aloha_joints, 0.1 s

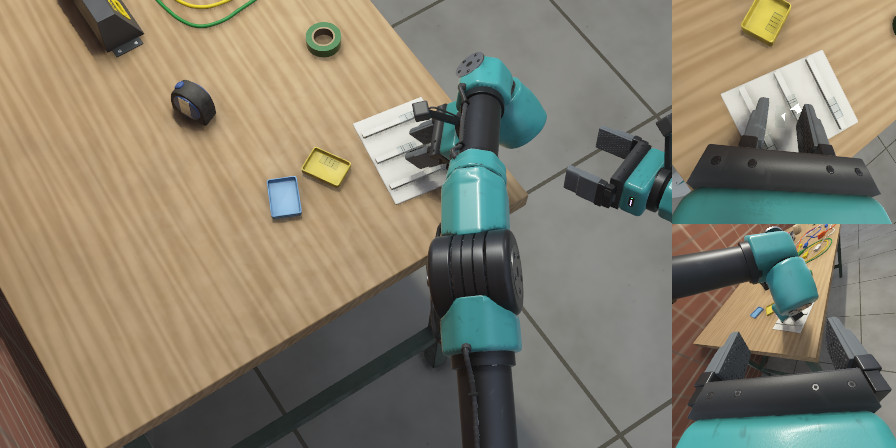R joints 25 21 130 121 54 23, 535 -273 201, 88 44 -17, 39 -88 -26, 94. L joints -30 78 45 114 -74 104, 752 -126 45, 45 55 -70, 76 -64 -1, 37. Camera 0 426 1617, 40 -21 -89, -50 -87 -2
[-0.526, 1.356, 0.788, 1.988, -1.300, 1.821, 0.39, 0.435, 0.360, 2.267, 2.110, 0.941, 0.393, 1.00]

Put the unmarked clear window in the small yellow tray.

[-0.523, 1.366, 0.781, 1.987, -1.302, 1.828, 0.19, 0.434, 0.360, 2.268, 2.111, 0.941, 0.393, 1.00]
